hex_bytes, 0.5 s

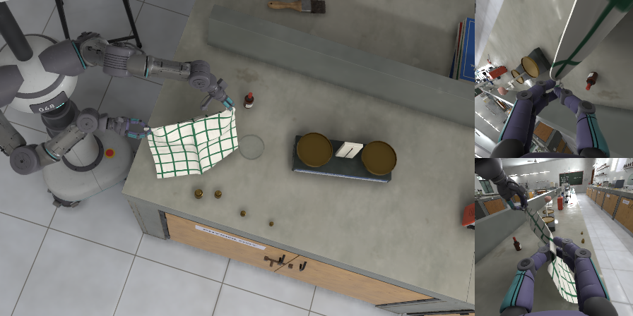R -134 1514 556, 99 13 -10, -10 0 -99, 0, tips 0 -4 98, 8 4 98, -8 4 98. L 110 1513 642, 57 80 -19, -52 53 67, 0, tips 0 6 96, 8 -3 97, -8 1 96. Camera 2622, 8 95 30, 100 -9 0

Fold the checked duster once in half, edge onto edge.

50433B642B096CA779FE280080080080080080080080080064BD968685D67D8740FFF800800800800800800800800800
